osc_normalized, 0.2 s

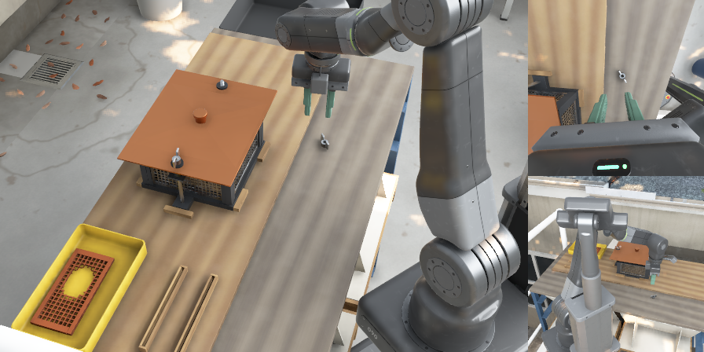R 18 -460 966, 1 0 -100, -74 67 -1, 32. Camera 689 357 1894, -37 -57 -73, -83 55 -1

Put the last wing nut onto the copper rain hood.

[-0.106, 0.002, -0.218, -0.003, 0.010, 0.069, 0.42]
